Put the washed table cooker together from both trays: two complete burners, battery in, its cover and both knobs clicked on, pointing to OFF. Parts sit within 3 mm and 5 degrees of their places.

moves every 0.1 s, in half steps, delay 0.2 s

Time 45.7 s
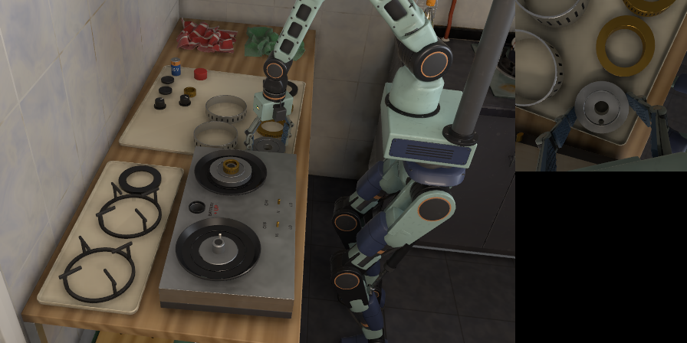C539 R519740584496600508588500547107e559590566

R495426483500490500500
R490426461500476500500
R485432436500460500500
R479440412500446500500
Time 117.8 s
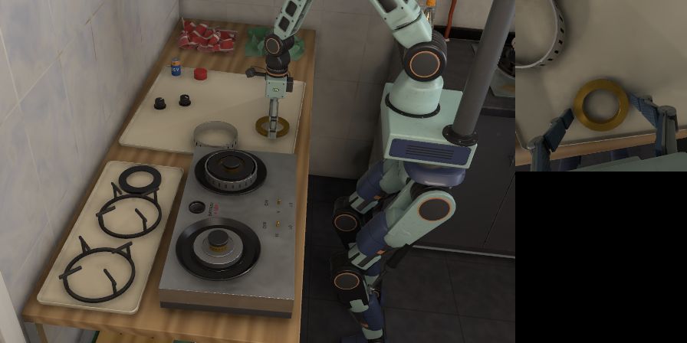C539 R524743614500600500504500600117e557593594

hold
hold
hold
R500498500500500500490
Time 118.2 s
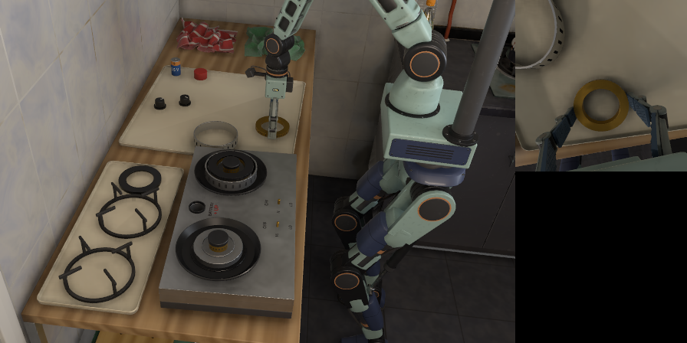C539 R524743614500600500504500600107e557593594

R500484500
R500464500
R500446500
R500434500
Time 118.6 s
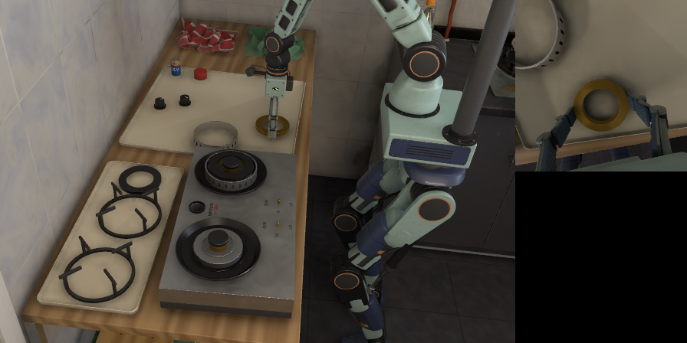C539 R524739614500600500504500600107e559591593

R500426500
R500424500
R500432500
R500442500
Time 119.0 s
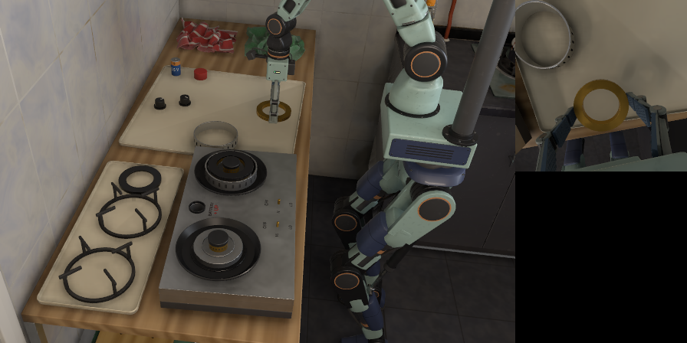C539 R524724614500600500504500600107e569582588

R500452498
R500464498
R500480500
R500492502
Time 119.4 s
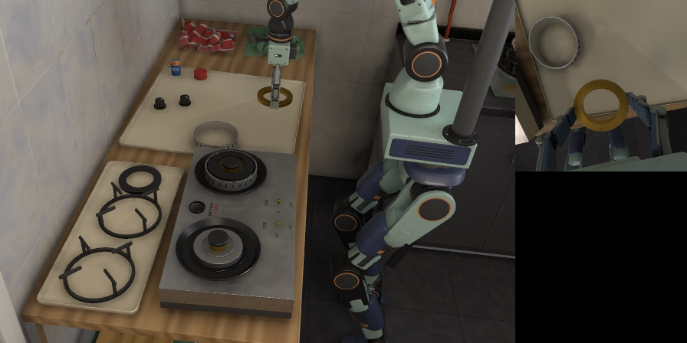C539 R524713614500600500504500600107e576578586

hold
hold
hold
B500503500
B500507500
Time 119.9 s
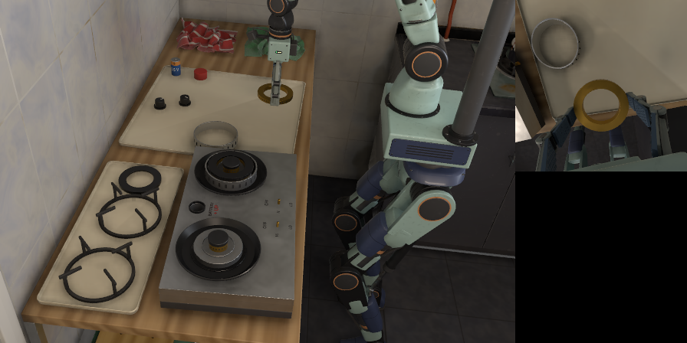C539 R524712614500600500504500600107e577578586

B499513500
B499518500
B499523500
B499527500
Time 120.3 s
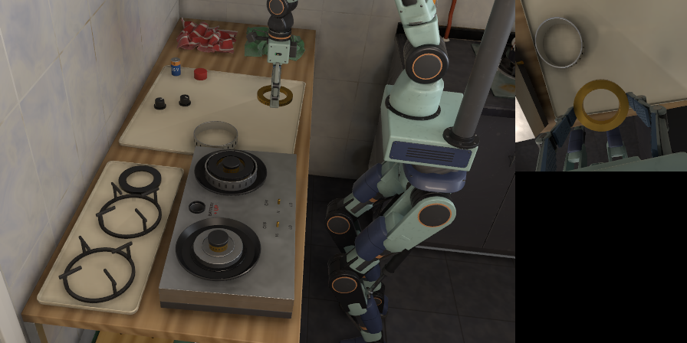C539 R523712609500600500504500600107e576578581

B498530500
B498533500
B498535500
B498535500
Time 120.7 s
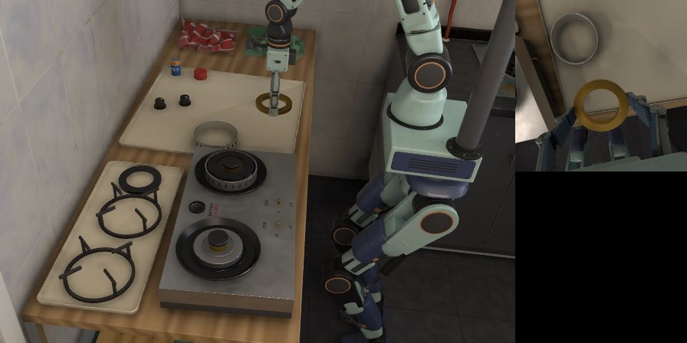C539 R522712596500600500504500600107e575578568

B498535500
B499536500
B499535500
B498532500
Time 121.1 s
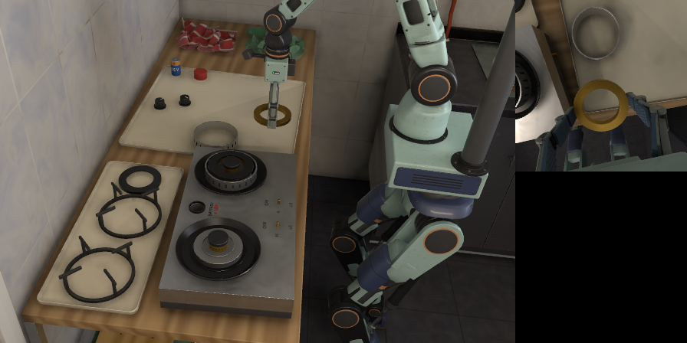C539 R521712580500600500504500600107e574578552

B498530500
B499526500
B499522500
B499517500
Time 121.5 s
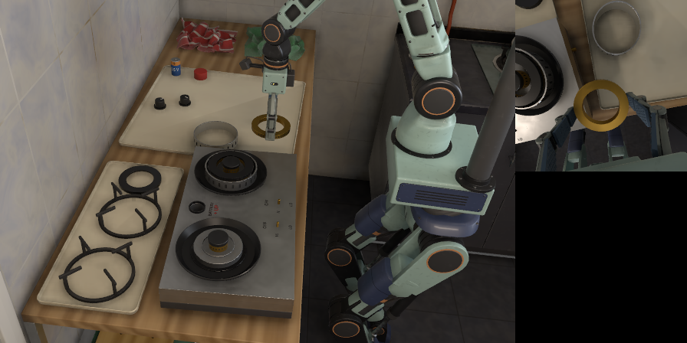C539 R519712567500600500504500600107e573578539

B499512500
B500507500
hold
hold
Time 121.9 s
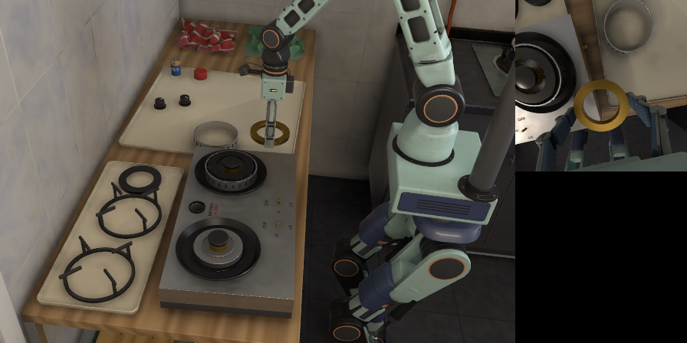C539 R519712561500600500504500600107e572578533

hold
hold
R500478500
R500456500
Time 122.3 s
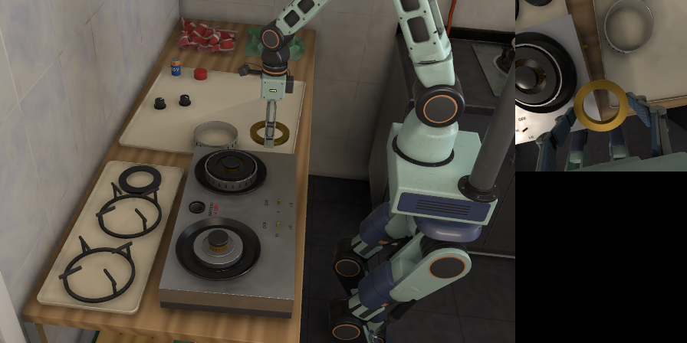C539 R519712561500600500504500600107e572578533

R500446500
R499448496
R494454481
R490458461
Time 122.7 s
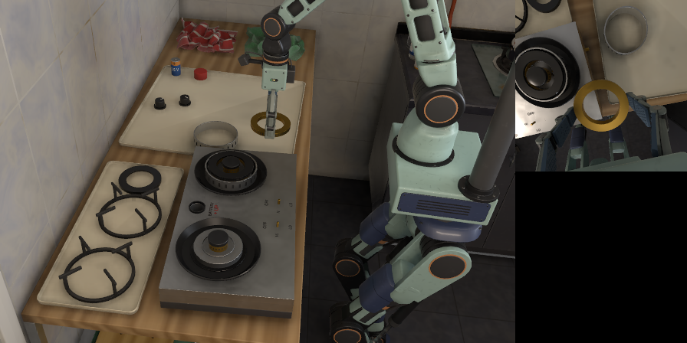C539 R519702561500600500504500600107e579574532

R483464436500498500500
R475470413
R470476398500496500500
R468480386
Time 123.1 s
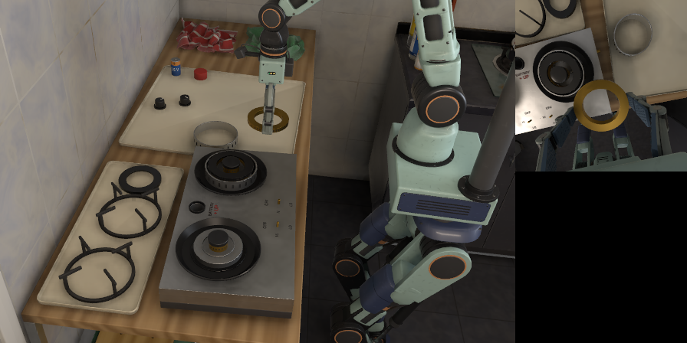C539 R515695548500600500503500600107e584573528

R467488384498496500500
R467494384498496500500
R466498386498496500500
R467502384498494500500
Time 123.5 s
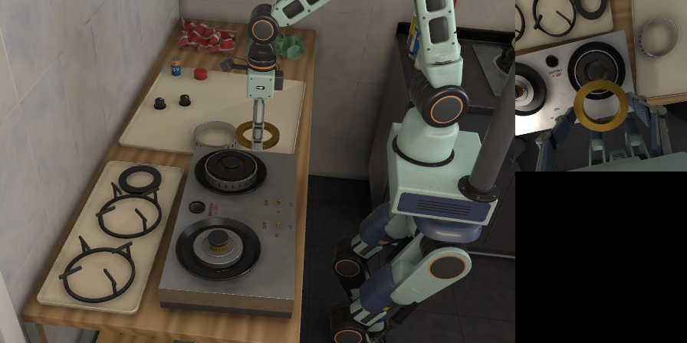C539 R508692523500600501501499600107e582573522

R467506384
R467510382500496500500
R466518386500496500500
R466524386498496500500
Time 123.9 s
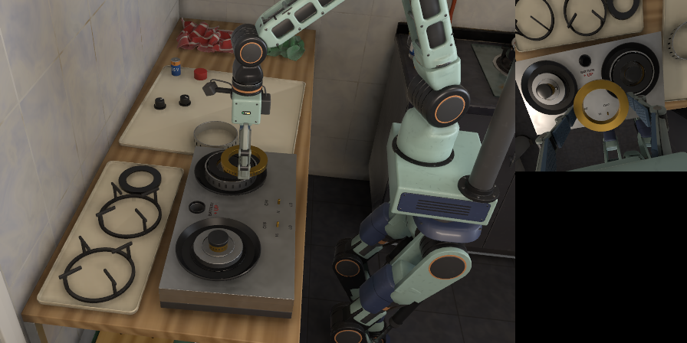C539 R500693498501600501497499600107e574577514

R468532390498496502500
R472538399498496502500
R475548413e461542448
R479552435498498500500
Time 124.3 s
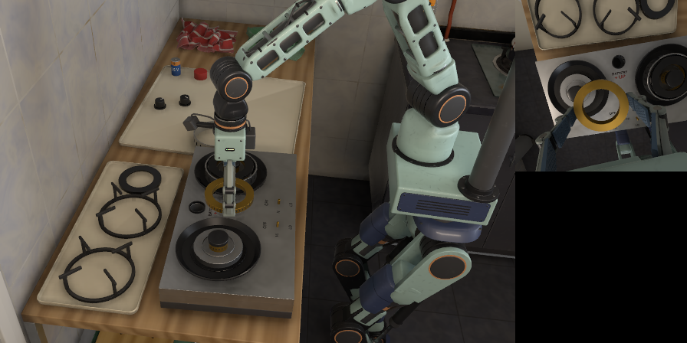C539 R494701473501600501494499600107e563585503

R486550458
R491544475
R496534491
R500520498
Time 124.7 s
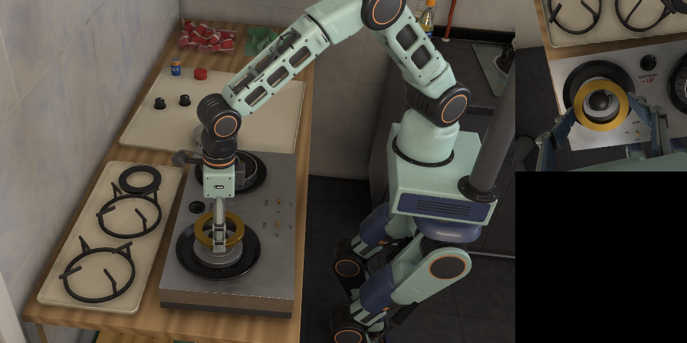C539 R490712462501600500494500600107e556594495

R500510502
hold
hold
hold
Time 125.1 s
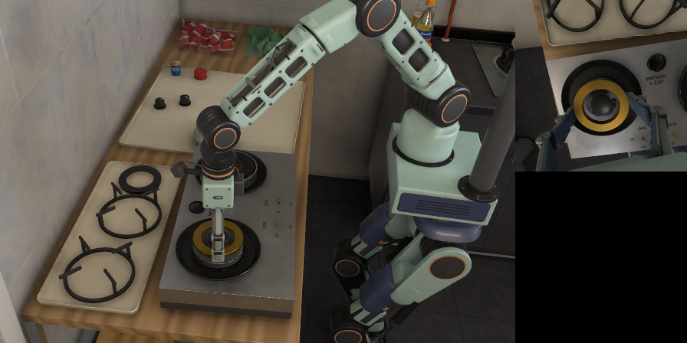C539 R490715462501600500494500600107e555595495

hold
R500498500
R500502500
R502504500
R502506500
R500508500
R500508500
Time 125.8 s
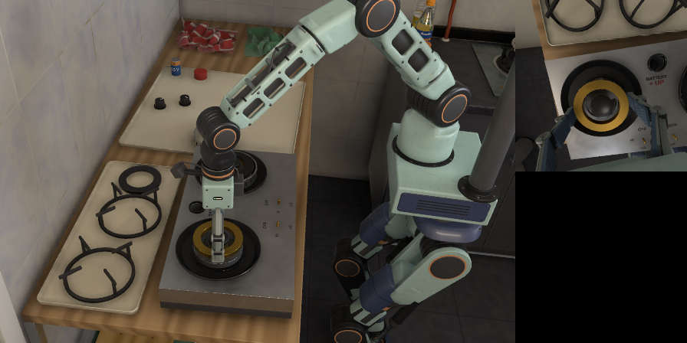C539 R490716462501600500494500600107e555595494

R500508500
R500508500
R500508500
hold
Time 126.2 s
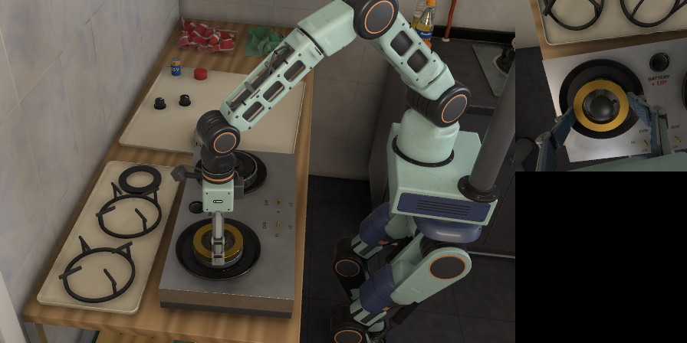C539 R490718462501600500494500600107e554596494

hold
R500500502500500500510
hold
R500500500
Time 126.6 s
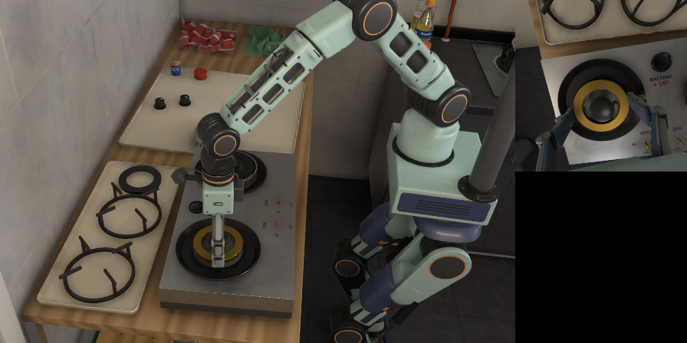C539 R490719462501600500494500600107e554597494

hold
R500498500
R500482500
R498464502
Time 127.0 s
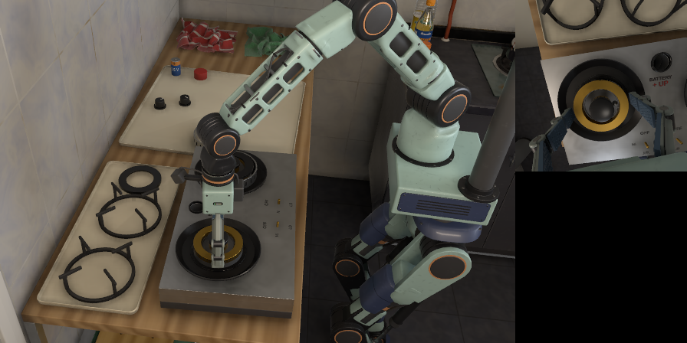C539 R490719462501600500494500600117e554596494

R492460510
R482464524500496500500
R466470545500492502500
R453476564500488502503
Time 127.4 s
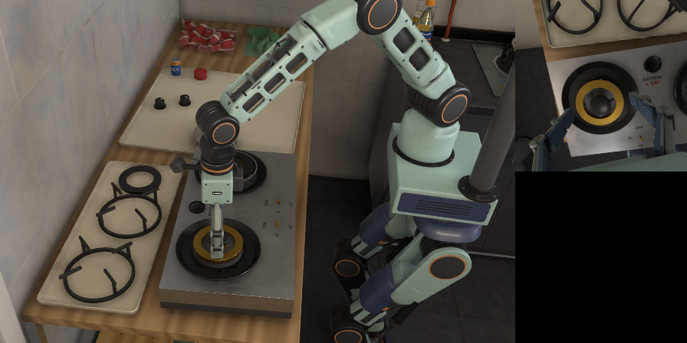C539 R488711465500600500492500600117e556593497

R441482583499484504500
R432490593499480506500
R429498595499474506500
R429504595499472506503
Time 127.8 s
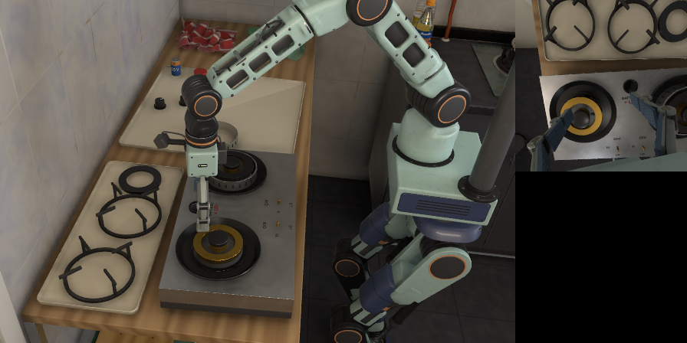C539 R476707482497600499481500598120e552594506

R429510597500472508500
R429514597498470509500
R428518593497470507500
R429524595497470507503
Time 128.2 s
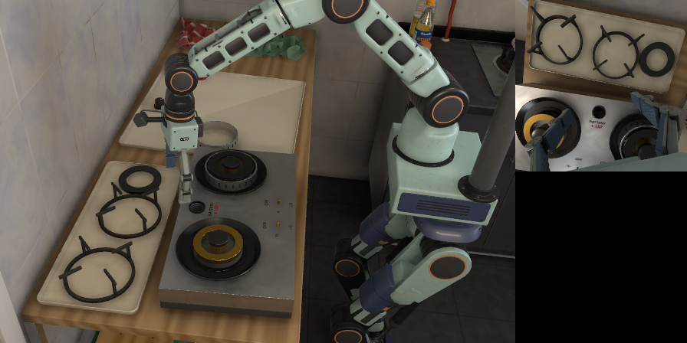C539 R460709503493600497459500591123e543600518

R430530593496472509500
R432536591496472509500
R434544588497474507500
R438552581497478505500
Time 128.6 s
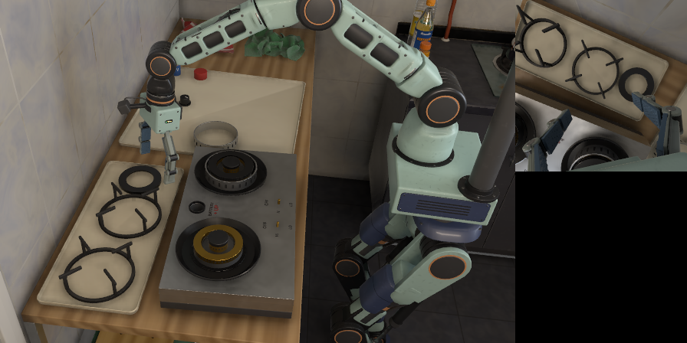C539 R445715524490599492440500580126e534612531

R450556567497484505500
R461558552499488504500
R473554530499492504500
R485550517
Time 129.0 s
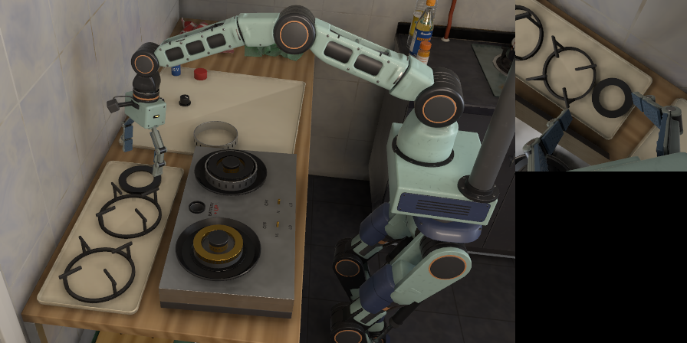C539 R434727539489599488430501571126e526633541

R492536510
R496522503
R498510500
hold
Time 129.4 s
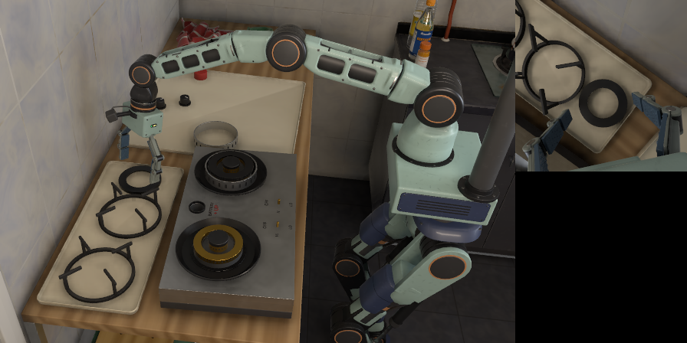C539 R432736542488598487428500570126e524641542

hold
hold
R500516498500498500500
R500532498
R500536498
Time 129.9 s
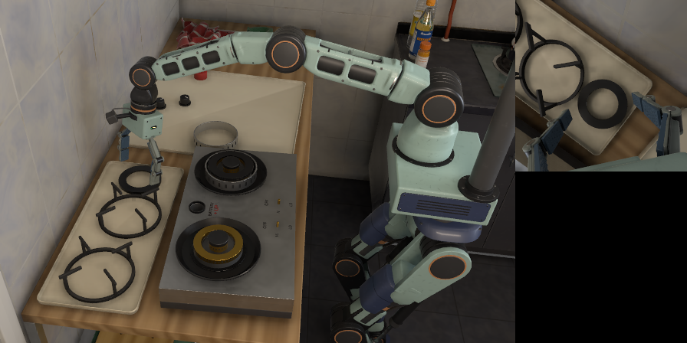C539 R432736542488598487428500570126e524642542

R500526500500500500481
R500512500
hold
hold
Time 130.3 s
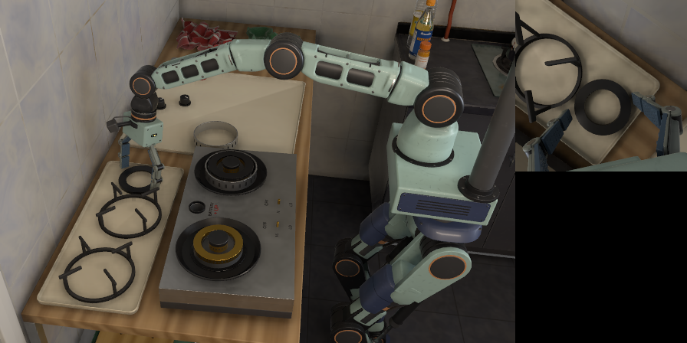C539 R432743541488598487428500569119e524646542

hold
hold
R500498500
R500480500
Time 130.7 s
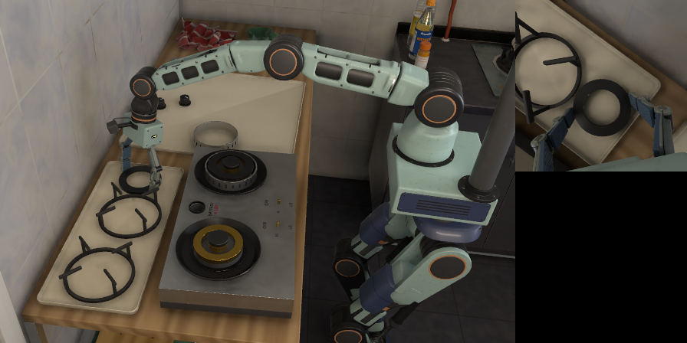C539 R432743541488598487428500569114e524646542

R500460500
R502444500
R504444497
R513448483
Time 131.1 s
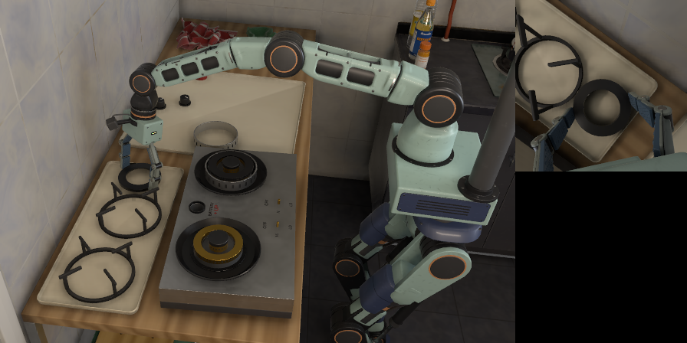C539 R432737541488598487428500569114e524641542

R526452466
R540450443
R553450429
R565454414
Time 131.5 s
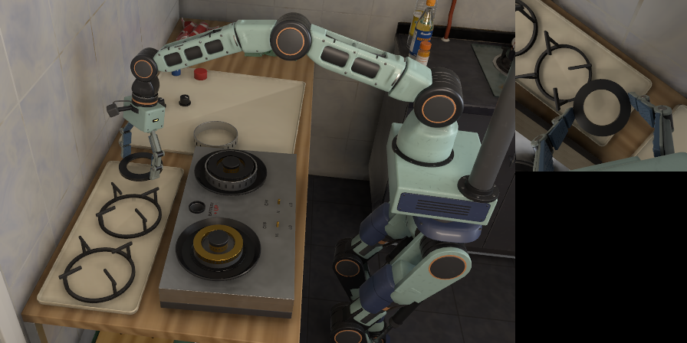C539 R436726536488598487428500569114e529626540

R568460409
R570466409
R570470407500500498500
R571472405
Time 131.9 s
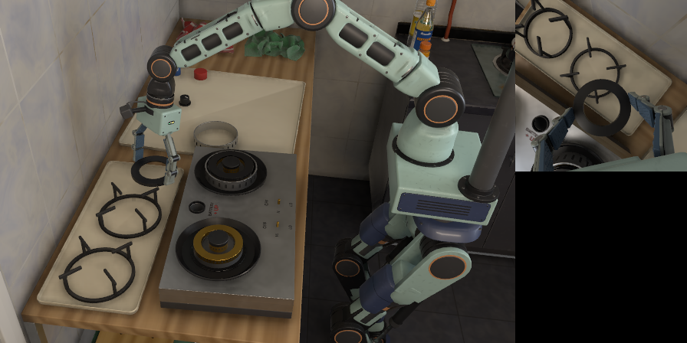C539 R449717517487598488428499569114e538606531

R571474403
R571478405
R571482405
R569486405
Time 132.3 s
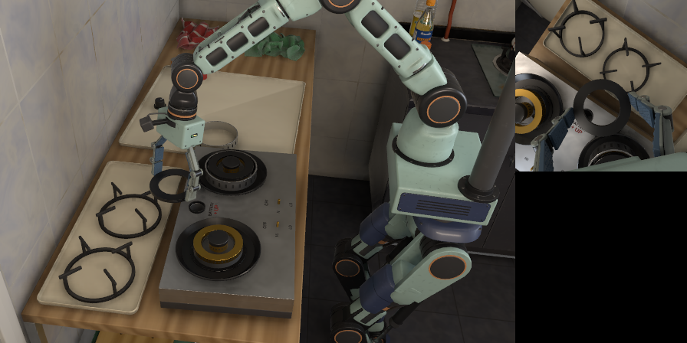C539 R465711496487598488428499570114e548594521

R571490405
R564498412
R557504424
R545512438
